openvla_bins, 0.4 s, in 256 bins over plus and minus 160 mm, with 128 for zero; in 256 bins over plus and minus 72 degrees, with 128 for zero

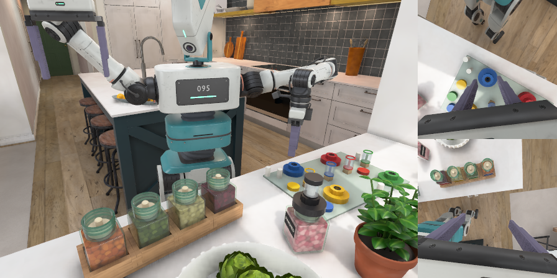R -332 -167 630, 0 92 39, -97 10 -24, 128. L 311 38 926, 0 92 39, 42 -35 84, 58. Base. Camera 500, 0 -92 -39

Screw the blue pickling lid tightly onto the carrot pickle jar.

128 128 128 128 128 128 255 137 159 137 128 128 128 115 128 128 128
